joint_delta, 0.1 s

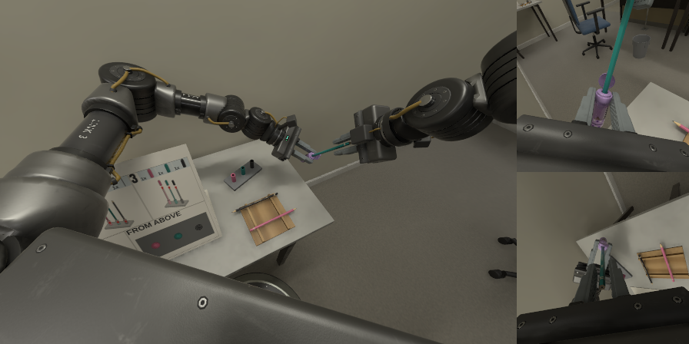R joints 110 36 -87 130 -68 -6 74, 496 -104 238, 41 42 -81, -79 -28 -54, 20. L joints 93 25 -112 97 -7 16 -122, 547 -50 135, 0 -89 -46, -92 18 -35, 23. Torso joints 610. Base. Head 14 52. Camera 123 20 549, 60 15 -78, 25 -97 0

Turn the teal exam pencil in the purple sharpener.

R502496499498497501500480 L500501500501500500500477 B500500500 E500500
